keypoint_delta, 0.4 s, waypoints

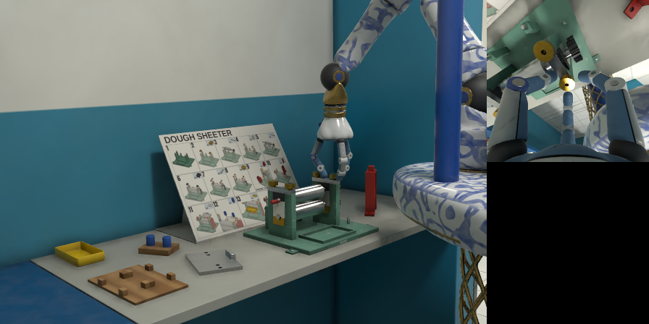R 234 254 1427, 0 100 0, 95 0 -31, 39, tips 0 -27 147, 23 14 146, -24 14 147. Base. Camera 407, 0 15 99, 100 3 0

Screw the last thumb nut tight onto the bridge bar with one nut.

R500500500525500496475500504t500510499i491494498m510494498 B500499500
